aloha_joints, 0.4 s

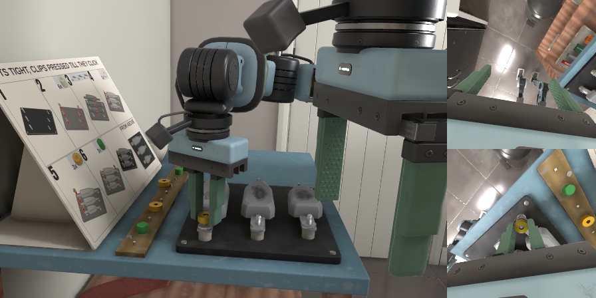R joints 130 22 -87 84 93 -95 -164, 572 -92 54, 0 -1 -100, 73 -68 0, 24. L joints 146 43 -86 103 109 -104 63, 492 207 182, 0 0 -100, 0 -100 0, 110. Torso joints 275. Base. Camera 640 464 303, -16 -95 -25, -99 15 3
[2.551, 0.750, -1.504, 1.792, 1.910, -1.814, 1.095, 1.00, 2.261, 0.380, -1.525, 1.468, 1.631, -1.660, -2.870, 0.22, 0.275, 0.000, 0.000, 0.000]

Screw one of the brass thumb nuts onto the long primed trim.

[2.550, 0.750, -1.504, 1.792, 1.910, -1.813, 1.095, 1.00, 2.269, 0.382, -1.543, 1.465, 1.648, -1.645, -2.116, 0.00, 0.275, 0.000, 0.000, 0.000]
